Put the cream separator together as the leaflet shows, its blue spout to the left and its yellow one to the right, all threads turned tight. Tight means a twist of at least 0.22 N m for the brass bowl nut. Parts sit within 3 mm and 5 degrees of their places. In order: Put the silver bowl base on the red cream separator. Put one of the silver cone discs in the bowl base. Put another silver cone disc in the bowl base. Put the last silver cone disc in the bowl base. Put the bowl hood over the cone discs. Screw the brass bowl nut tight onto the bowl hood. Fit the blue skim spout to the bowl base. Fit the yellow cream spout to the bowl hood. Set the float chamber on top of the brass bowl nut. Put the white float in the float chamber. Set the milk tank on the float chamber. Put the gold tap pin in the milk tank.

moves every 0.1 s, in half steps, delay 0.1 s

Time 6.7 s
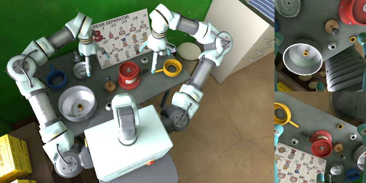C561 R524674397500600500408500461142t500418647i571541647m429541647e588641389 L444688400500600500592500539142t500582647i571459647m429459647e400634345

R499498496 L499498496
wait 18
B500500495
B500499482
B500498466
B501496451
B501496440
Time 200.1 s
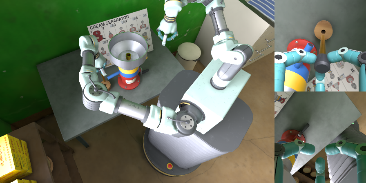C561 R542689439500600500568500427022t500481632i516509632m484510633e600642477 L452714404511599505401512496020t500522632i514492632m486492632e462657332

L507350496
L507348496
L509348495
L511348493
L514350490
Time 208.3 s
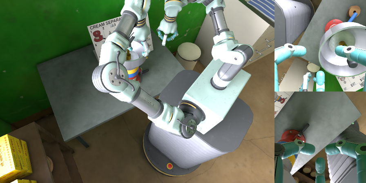C561 R542689439500600500568500427022t500481632i516509632m484510633e600642477 L504656395507600503400507496060t500538640i532481639m467481640e481618328

done
